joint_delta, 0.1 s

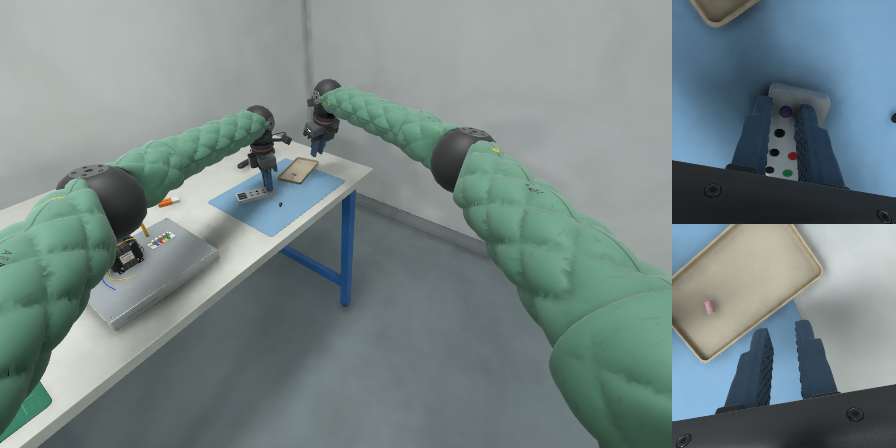R joints 84 17 -82 39 -96 71 -11, 1141 -181 84, 26 15 -95, 53 -85 1, 19. L joints 84 3 -91 37 87 -83 -44, 1057 -5 26, 0 0 -100, -98 -22 0, 19. Torso joints 613. Camera 152 -21 583, 76 -17 -63, -22 -97 0

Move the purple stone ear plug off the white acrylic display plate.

R500499500497500500498500 L499500500500499501500500
